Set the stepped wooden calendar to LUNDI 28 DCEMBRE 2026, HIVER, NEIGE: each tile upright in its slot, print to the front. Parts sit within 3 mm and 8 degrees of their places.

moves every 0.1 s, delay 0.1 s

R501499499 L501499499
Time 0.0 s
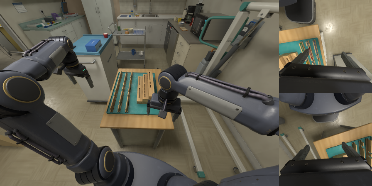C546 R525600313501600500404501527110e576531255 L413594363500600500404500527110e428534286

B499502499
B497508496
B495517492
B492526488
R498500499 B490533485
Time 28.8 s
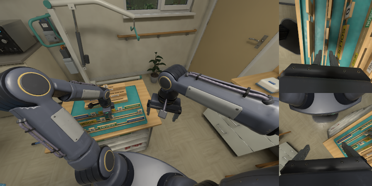C546 R525600313501600500404501527110e576531255 L446652345500600500474500597024e427537294

L501511500
L501515499
L500516499
L500513498
L500509499
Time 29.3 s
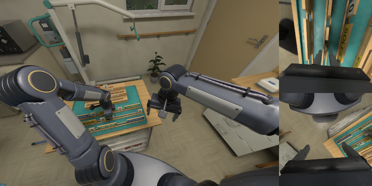C546 R525600313501600500404501527110e576531255 L446659346500600500475500597024e427539301

hold
hold
L500499499500500500476
hold
hold
hold
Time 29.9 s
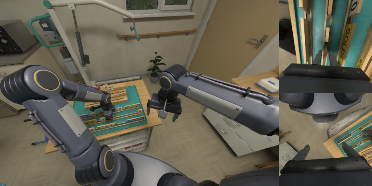C546 R525600313501600500404501527110e576531255 L446661346500600500474500597024e427540302

hold
hold
hold
hold
L500497499
L501488499
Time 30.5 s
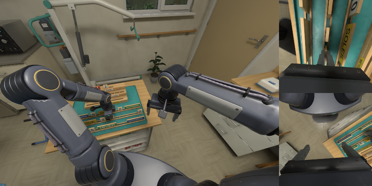C546 R525600313501600500404501527110e576531255 L446660346500600500474500597007e427540301

L501479500
L499474506
L497475515
L496476529
L494478541
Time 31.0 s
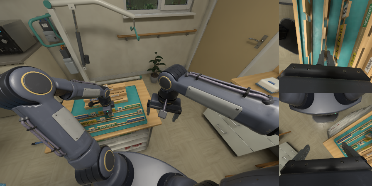C546 R525600313501600500404501527110e576531255 L445649351500600500474500597007e427537297

L493479547e496511522
L492480549
L492481551
L493482551
L493482550
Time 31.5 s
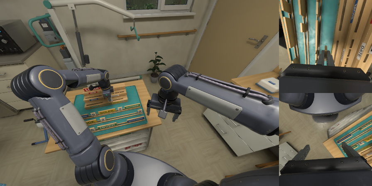C546 R525600312501600500404501527110e576531255 L441639377500600499475501597007e427545311

L492483550
L492484551
L492485549
L494488540
L495490529
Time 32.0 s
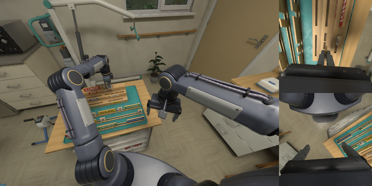C546 R525600312501600500404501527110e576531254 L437630404500600499475501597007e431560329

L497493516
L499497506
L500501501
L501503499
hold
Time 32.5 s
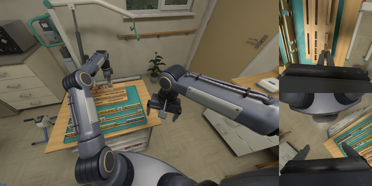C546 R525600312501600500404501527110e576531254 L435629411500600500475500597007e433563332

L500500499
hold
hold
L500506499
L499512498
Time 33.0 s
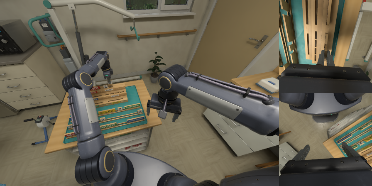C546 R525600312501600500404501527110e576531254 L435631411500600500475500597007e432564333

L499515498
L500513499
L500512499
L500509499
L500505499
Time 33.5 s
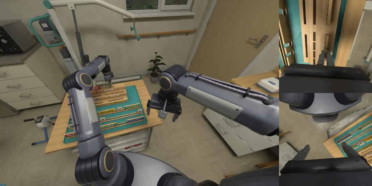C546 R525600312501600500404501527110e576531254 L435638410500600500475500597007e431565333

hold
hold
L501499499500500500517
hold
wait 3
L500499499
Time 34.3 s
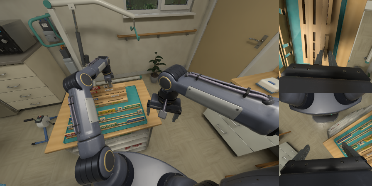C546 R525600312501600500404501527110e576531254 L435639411500600500475500597024e431566333

L500495499
L500487499
L501480499
L501479498
L497482494
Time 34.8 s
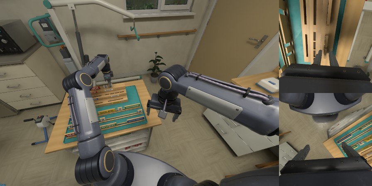C546 R525600312501600500404501527110e576531254 L435633411500600500474500597024e432564333

L491488486
L482495475
L474499465
L470503460
L468507458
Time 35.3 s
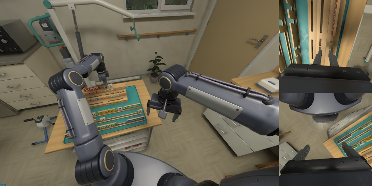C546 R525600312501600500404501527110e576531254 L426630399500600500474500597024e425553320

L468509457
L468511456
L467512456
L467513456
L468513457
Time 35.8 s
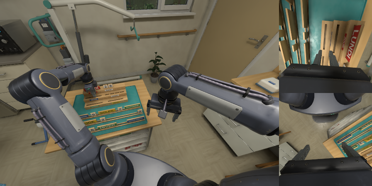C546 R525600312501600500404501527110e576531255 L408636375500600500474500597024e419545303

L468514457
L468514457
L468513458
L471513462
L478513470
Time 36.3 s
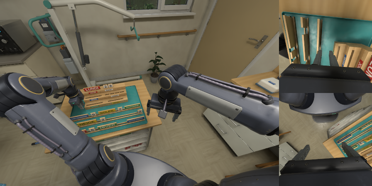C546 R525600313501600500404501527110e576531255 L390644353500600500474500597024e416541293

L485512480
L493510490
L499508496
L501506498
L501504499
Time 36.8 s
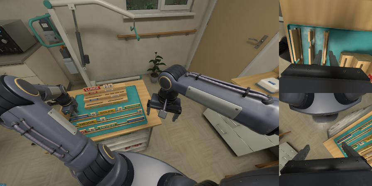C546 R525600313501600500404501527110e576531255 L385650346500600500475500597024e415542293

hold
hold
hold
L500504499
L500511499
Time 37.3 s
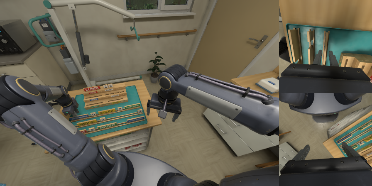C546 R525600313501600500404501527110e576531255 L385652346500600500474500597024e414543294

L500516499
L500517499
L501514499
L501509499
L501504499
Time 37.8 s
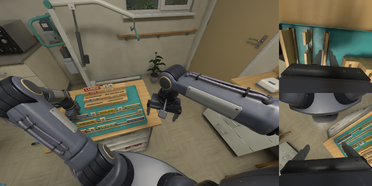C546 R525600313501600500404501527110e576531255 L385660346500600499474500597024e412546297

hold
hold
L501499499501500500476
hold
hold
hold
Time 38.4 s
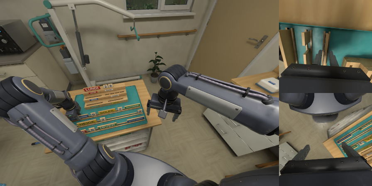C546 R525600313501600500404501527110e576531255 L385661346500600500474500597016e411546297

hold
hold
L501496499
L501492499
L501487499
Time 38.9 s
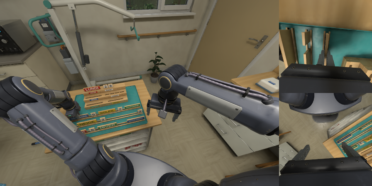C546 R525600313501600500404501527110e576531255 L385660346500600500474500597007e412546297

L501484499
L502483505
L506482514
L511481526
L516481538
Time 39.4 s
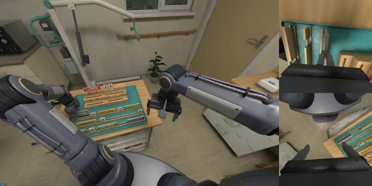C546 R525600313501600500404501527110e576531255 L387651352500600500474500597007e414544296

L519481546
L519482548e499513522
L519483549
L519486547500500500500
L518489542
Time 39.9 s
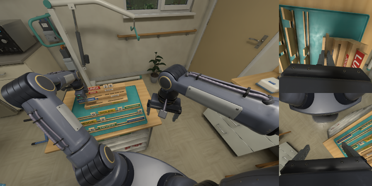C546 R525600313501600500404501527110e576531254 L397642378500600500475500597007e415551309

L514492534
L509495521
L504497509
L501500502
L500503499
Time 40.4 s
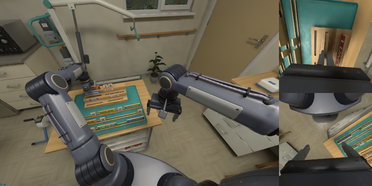C546 R525600312501600500404501527110e576531254 L401640389500600500475500597007e416556316

L500503499
hold
L501499498
L501499498
hold
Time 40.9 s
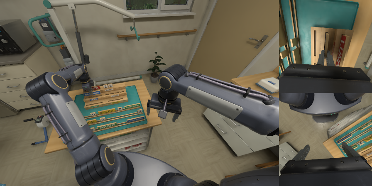C546 R525600312501600500404501527110e576531254 L401641389500600500475500597007e416556316

L500500499
L499502498
L499505497
L500509498
L501510499
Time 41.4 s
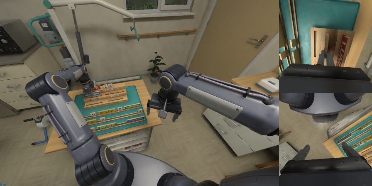C546 R525600312501600500404501527110e576531254 L400644388500600500475500597007e416556317

L501509499
L500506499
L500503499
hold
hold
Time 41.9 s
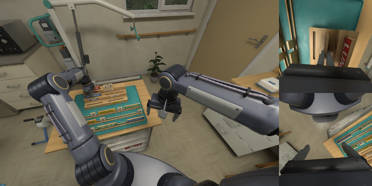C546 R525600312501600500404501527110e576531254 L400647388500600500475500597007e415558318

L501498499500500500517
hold
hold
hold
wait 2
L501496499
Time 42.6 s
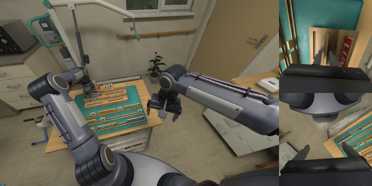C546 R525600312501600500404501527110e576531254 L400647388500600500475500597024e415558318

L501482499
L501468498
L505469492
L509478485
L517489473
